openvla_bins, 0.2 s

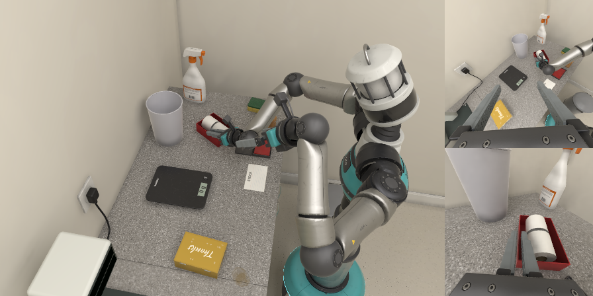R -46 -64 1560, -61 -15 77, 72 -51 47, 9. L 83 -27 1022, -48 6 88, 81 -36 47, 80. Camera 1152, 1 -69 -73

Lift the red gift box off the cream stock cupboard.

125 132 137 128 128 128 31 128 128 128 128 128 128 255
